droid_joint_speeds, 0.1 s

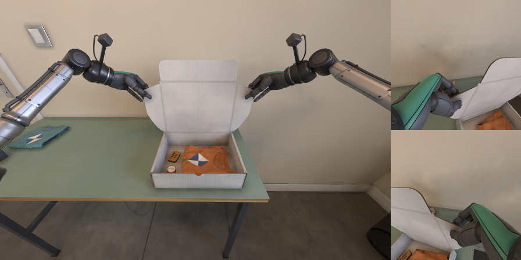R joints 101 47 -71 66 106 -56 30, 707 -199 254, 1 70 -71, 100 -1 0, 0, tips 15 39 124, 21 53 125, 4 53 125, -13 52 122, -27 50 109. L joints 88 38 -45 65 87 -67 31, 709 179 254, -1 -71 -71, -100 1 1, 0, tips 16 -38 124, 21 -52 125, 5 -52 125, -13 -51 122, -28 -50 109. Torso joints 180. Base. Head 0 22. Camera 186 0 442, 83 0 -56, 0 -100 0

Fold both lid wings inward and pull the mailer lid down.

[0.01, 0.09, -0.06, 0.19, -0.12, 0.11, 0.25, 1.00, 0.000, 0.000, 0.000, 0.000, 0.000, 0.000, 0.000, 0.000, 0.000, 0.000, 0.000, 0.000, 0.000, 0.000, 0.000, -0.05, 0.08, -0.02, 0.19, -0.10, 0.08, 0.23, 1.00, 0.000, 0.000, 0.000, 0.000, 0.000, 0.000, 0.000, 0.000, 0.000, 0.000, 0.000, 0.000, 0.000, 0.000, 0.000, 0.000, 0.000, 0.000, 0.00, 0.00, 0.00]
